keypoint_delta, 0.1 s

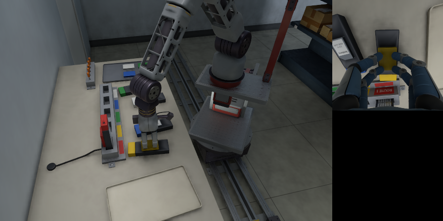R -62 690 602, 1 100 0, 12 0 -99, 18, tips 18 -18 146, 18 17 146, -18 17 146, -18 -17 146. Base. Camera 744, 0 66 75, 100 0 0

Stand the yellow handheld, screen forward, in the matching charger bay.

R495500500499500507501500493t500495501i500505501m500505501r500495501 B500500500
